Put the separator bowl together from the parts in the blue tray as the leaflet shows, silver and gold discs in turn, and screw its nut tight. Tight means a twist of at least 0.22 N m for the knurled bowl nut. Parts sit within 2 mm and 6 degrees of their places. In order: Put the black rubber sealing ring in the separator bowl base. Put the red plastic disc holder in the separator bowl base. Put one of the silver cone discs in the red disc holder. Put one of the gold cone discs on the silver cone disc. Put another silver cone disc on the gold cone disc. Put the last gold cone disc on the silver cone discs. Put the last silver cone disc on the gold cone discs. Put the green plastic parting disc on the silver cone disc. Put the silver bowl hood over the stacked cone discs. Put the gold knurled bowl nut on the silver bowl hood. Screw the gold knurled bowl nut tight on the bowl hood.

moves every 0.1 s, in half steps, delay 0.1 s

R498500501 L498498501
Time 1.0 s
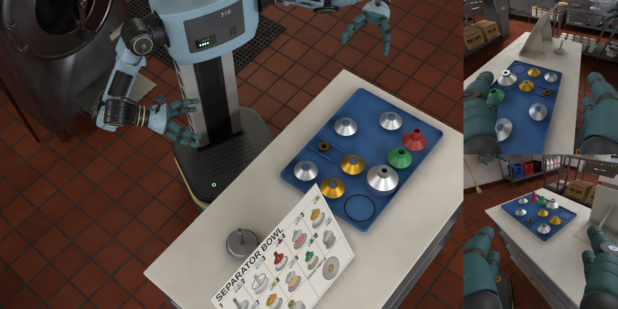C556 R443831502593537505507498400112t519434631i519566631m481566631r481434631e366867543 L572830566461536415408494539112t519566631i519434631m481434631r481566631e551861652

B502497499
B508488496
B516476492
B523466489
B529458486
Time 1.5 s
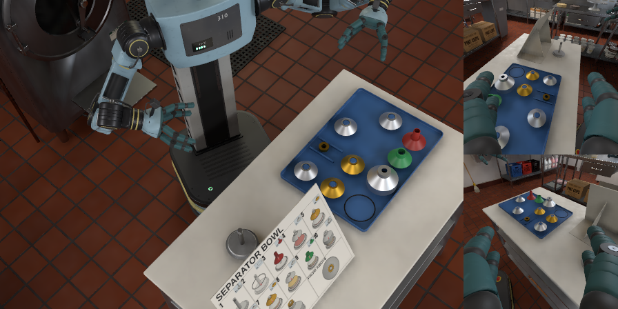C556 R437831496593537504505497400112t519434631i519566631m481566631r481434631e362867539 L567830558460535415409494541112t519566631i519434631m481434631r481566631e549860646

B533452484
B534449484
R500498503 L500500503 B533451484
B530455485
B526461487
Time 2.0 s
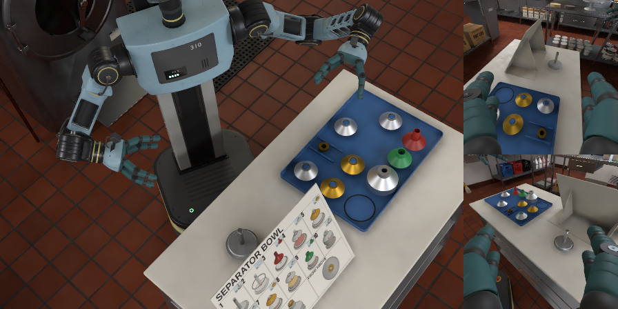C556 R412832469593537499499498400112t519434631i519566631m481566631r481434631e341867518 L546830523455536418411494546112t519566631i519434631m481434631r481566631e534860614

B520470490
B513482494
B505493498
hold
hold
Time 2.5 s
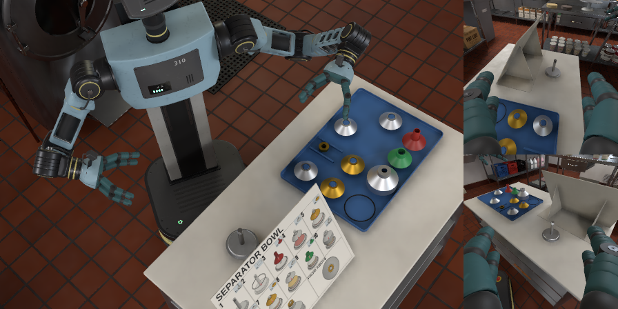C556 R401832458593537496497498400112t519434631i519566631m481566631r481434631e329867508 L536830509453536419413494548112t519566631i519434631m481434631r481566631e524861598

hold
hold
hold
hold
hold
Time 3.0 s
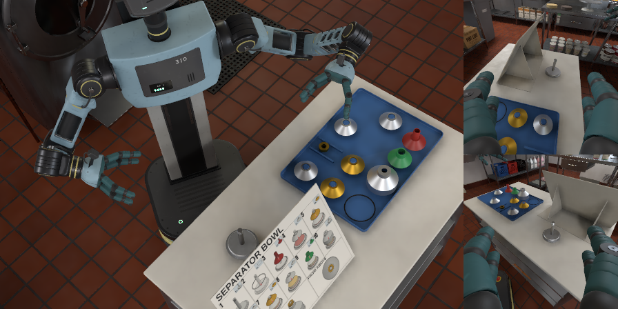C556 R402832458593537496497498400112t519434631i519566631m481566631r481434631e329867508 L536830510453536419413494548112t519566631i519434631m481434631r481566631e525861598

hold
hold
L499496498
L496484485502498499500
L495470464502496499500
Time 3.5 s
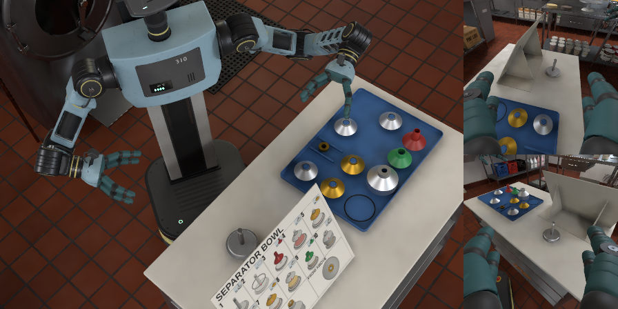C556 R402831459593537496497498400112t519434631i519566631m481566631r481434631e329867508 L537829510453536419413494548112t519566631i519434631m481434631r481566631e525860598

L493448438502492496500
L491432414502490496500
L490420403504488495500
L488416397504488495500
L488414397504488495500
